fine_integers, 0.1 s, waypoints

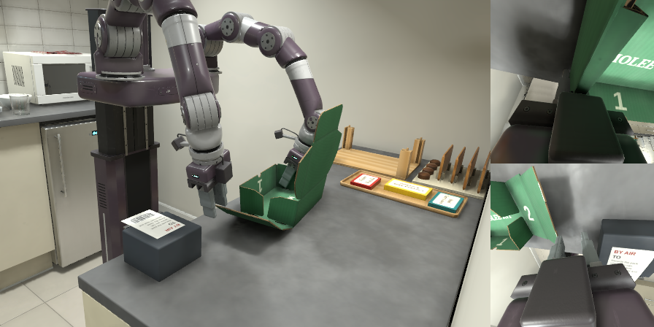R 471 -298 101, -1 26 -97, 3 -96 -26, 34. L 453 113 29, -37 -1 -93, 4 -100 0, 13. Base. Camera 896 -900 443, -48 82 -31, 85 52 5
47057,-29785,10076,-28777,-516,102,3419,45284,11321,2910,30772,582,-5988,1286,0,0,0

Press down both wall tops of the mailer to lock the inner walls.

47028,-29797,10080,-28780,-512,105,3419,45281,11321,2910,30718,474,-5854,740,41,81,-2
